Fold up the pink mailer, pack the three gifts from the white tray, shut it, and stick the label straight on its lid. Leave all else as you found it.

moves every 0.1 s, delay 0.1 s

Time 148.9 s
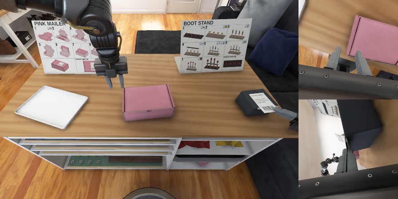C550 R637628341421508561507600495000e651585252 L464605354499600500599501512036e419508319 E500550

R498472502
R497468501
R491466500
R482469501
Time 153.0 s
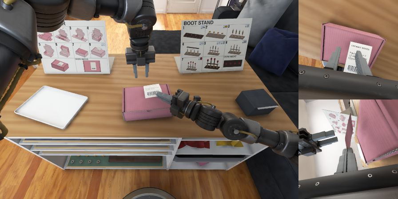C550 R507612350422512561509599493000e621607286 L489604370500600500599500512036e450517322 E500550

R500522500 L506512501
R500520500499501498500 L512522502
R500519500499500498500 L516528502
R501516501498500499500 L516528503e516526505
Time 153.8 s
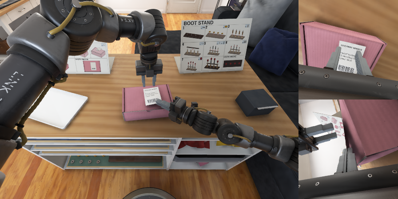C550 R507624350423517561513598489000e620611284 L498620371500600500599500512036e459532324 E500550

L500500500
L499500500
hold
hold
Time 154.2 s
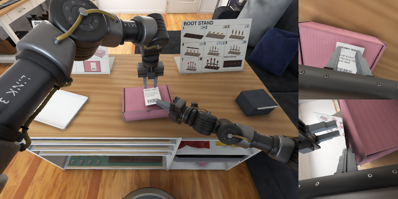C550 R507624350423517561513598489000e620611284 L499622372500600500599500512036e460534325 E500550

hold
L501499499
hold
hold
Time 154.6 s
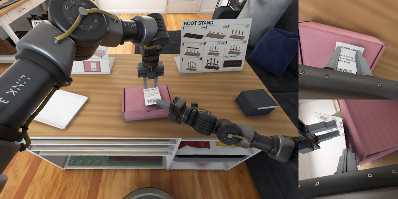C550 R507624350422517561513598489000e620611284 L499622371500600500599500512036e460534325 E500550

L500499500
hold
hold
L500509500
L500517500
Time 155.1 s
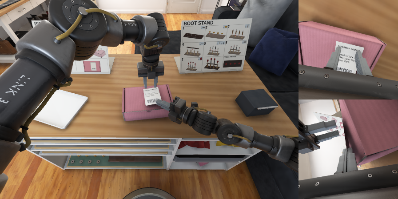C550 R507624350422517561513598489000e620611284 L499622371500600500599500512036e460534325 E500550

L500519500
R500500500500500500524 L499514500
R500497500 L499509499
R500495499
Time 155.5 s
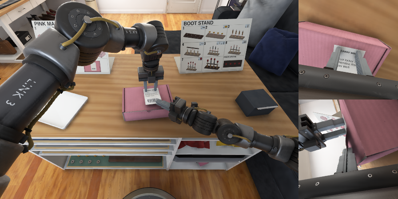C550 R507624350423517561513598489000e620611284 L499628372500600500599500512036e460538325 E500550

R500493499
R500494500
hold
R501499500
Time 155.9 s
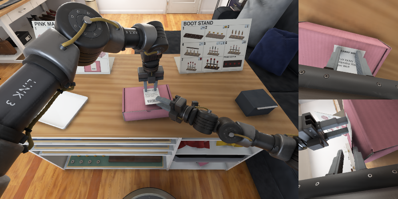C550 R507622350422517561513598489024e620610285 L499628372500600501599500512036e460538326 E500550

R509498494
R518495487
R524493484500499499503
R525490485500497498513 L499504500
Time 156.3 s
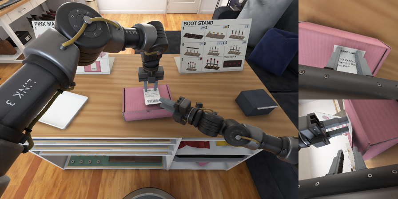C550 R512620346422517561514598489024e624609282 L499628372500600501599500512036e460538326 E500550

R525484490499493497500e529465496 L499496499
R525477494497489496511 L500488496
R526473496497488495500 L501486486
R527471494497487495511 L503491476
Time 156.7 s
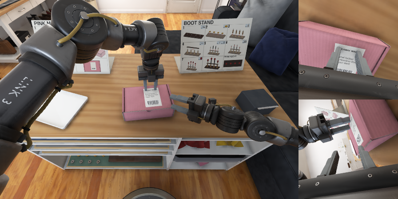C550 R522613342417522552519597489048e636595278 L499625370500600500599500512036e460536325 E500550

R527472494497487495500 L503500475
R525474496497487495500 L502508480
R516484498497492496500 L501514488
L500515496
